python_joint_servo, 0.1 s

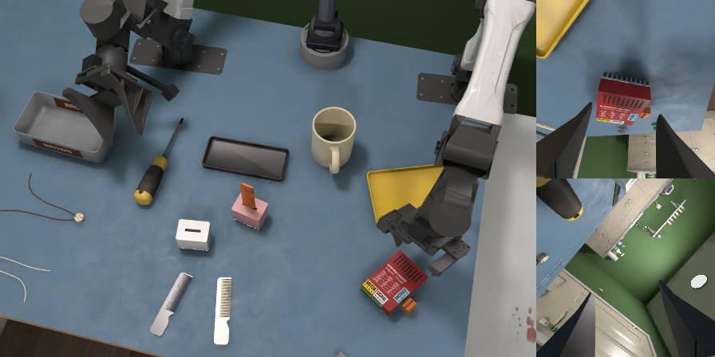R joints -26 -44 168 -26 55 32, 350 -311 1038, 98 16 -13, -5 80 60, 75. L joints 9 14 105 32 79 -25, 462 220 961, 43 -27 -86, 59 81 5, 75. Camera 963 68 2070, -48 -10 -87, -17 99 -2
right.servo_j([-0.448, -0.767, 2.940, -0.450, 0.969, 0.565])
right.gripper.move(0.075)
left.servo_j([0.158, 0.243, 1.834, 0.564, 1.372, -0.436])
left.gripper.move(0.075)

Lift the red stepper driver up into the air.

left.servo_j([0.175, 0.329, 1.779, 0.567, 1.372, -0.436])
